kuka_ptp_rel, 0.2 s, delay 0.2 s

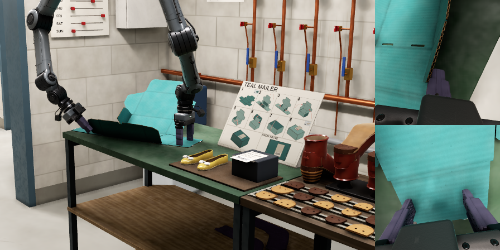R joints 3 26 -49 72 -30 -49 -32, 270 -194 815, 0 0 -100, 96 29 0, 82. L joints -15 42 -86 72 34 9 -3, 49 202 830, 44 -50 -74, -90 -28 -34, 0. Torso joints 728. Base. Camera -1323 -1801 1405, 69 69 -23, 71 -71 1

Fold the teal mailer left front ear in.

L: PTP_REL {A1 2.22, A2 0.91, A3 0.67, A4 3.69, A5 -2.59, A6 -3.11, A7 -0.48}
L: GRIP(0.2)
